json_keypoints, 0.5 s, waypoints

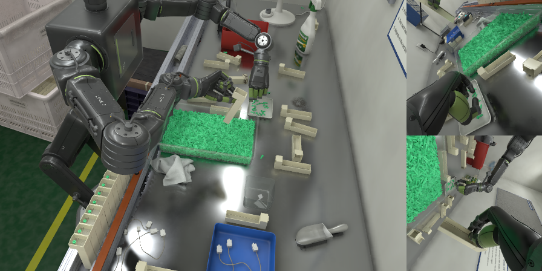R 456 -50 235, 93 0 -36, 0 100 0, 0, tips 15 41 124, 24 53 125, 6 53 125, -10 43 56, -22 42 51. L 510 222 42, 0 -1 -100, -2 100 -1, 3, tips 18 -34 107, 18 -61 108, 6 -43 74, -10 -40 66, -21 -39 60. Base. Camera 492 -886 870, -11 71 -69, 98 19 4
{"right": {"points": [344.1, -50.5, 278.0, 456.2, -60.2, 235.1, 456.1, -40.2, 235.1], "thumb": [14.7, 40.6, 123.9], "index": [23.8, 52.8, 125.4], "middle": [6.4, 53.2, 125.2], "ring": [-10.5, 43.3, 55.6], "little": [-22.0, 41.7, 51.0]}, "left": {"points": [510.0, 223.1, 162.5, 509.8, 234.1, 42.4, 510.2, 210.7, 42.5], "thumb": [18.0, -33.7, 106.6], "index": [18.2, -61.1, 108.2], "middle": [6.4, -43.3, 74.0], "ring": [-10.0, -40.5, 65.8], "little": [-21.4, -38.7, 59.6]}, "base": [0.0, 0.0, 0.000]}

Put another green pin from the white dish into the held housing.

{"right": {"points": [344.1, -50.4, 278.3, 456.2, -60.2, 235.6, 456.2, -40.2, 235.6], "thumb": [15.9, 52.0, 119.6], "index": [22.3, 46.8, 123.1], "middle": [5.9, 47.6, 122.7], "ring": [-10.7, 43.7, 55.4], "little": [-21.5, 41.3, 51.5]}, "left": {"points": [511.2, 228.1, 143.9, 511.3, 239.0, 23.9, 511.6, 216.1, 24.0], "thumb": [18.4, -33.7, 106.5], "index": [18.7, -60.6, 108.1], "middle": [6.3, -43.4, 74.2], "little": [-21.1, -38.8, 59.8]}, "base": [-0.2, -0.1, 0.000]}
